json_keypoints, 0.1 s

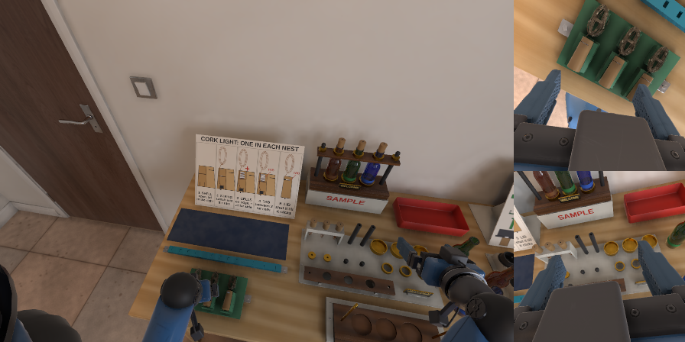R 453 -328 317, 82 0 -57, 0 -100 0, 94. L 311 225 105, 25 9 -96, 34 -94 0, 94. Base. Camera 109 14 881, 67 12 -73, 18 -98 0
{"right": {"points": [354.4, -328.0, 386.0, 452.7, -271.0, 317.2, 452.6, -385.0, 317.1]}, "left": {"points": [281.3, 214.2, 220.7, 330.4, 171.1, 105.1, 292.2, 278.3, 104.9]}, "base": [0.0, 0.0, 0.000]}

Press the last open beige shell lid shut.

{"right": {"points": [354.4, -327.9, 386.0, 452.7, -270.9, 317.2, 452.6, -384.9, 317.0]}, "left": {"points": [265.8, 209.4, 223.2, 309.4, 156.0, 109.7, 298.7, 269.2, 109.3]}}
